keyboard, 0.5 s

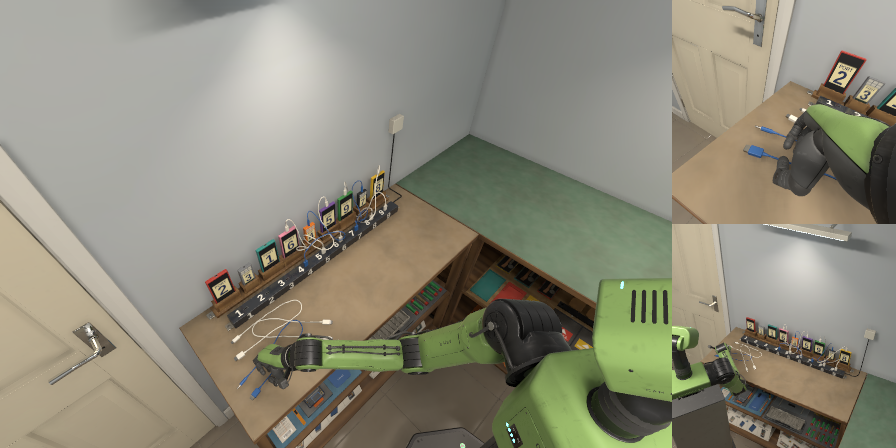R -222 1011 381, -22 95 -22, -78 -3 63, 5, tips 18 32 106, 18 62 108, 6 43 74, -10 40 66. Base. Camera 1041, -2 72 70, 100 3 0

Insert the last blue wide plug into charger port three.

> a19 f26 s12 i1 q4 l2
